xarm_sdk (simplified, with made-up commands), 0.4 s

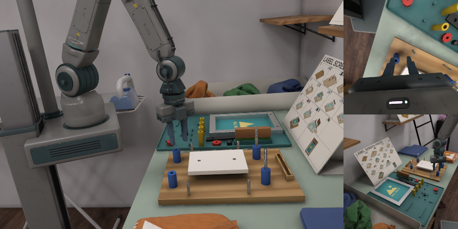R 342 -221 891, 0 0 -100, 98 18 0, 33. Base. Camera 148 -1045 1256, 20 93 -32, 96 -25 -10
arm.set_servo_cartesian([341.6, -220.7, 890.8, 179.8, 0.2, 100.2])
arm.set_gripper_position(253)
base.move(0.0, 0.0, 0.0)

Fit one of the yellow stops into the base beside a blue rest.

arm.set_servo_cartesian([419.9, -151.0, 906.7, 179.9, 0.1, 100.3])
arm.set_gripper_position(229)
base.move(0.1, 0.0, 0.0)
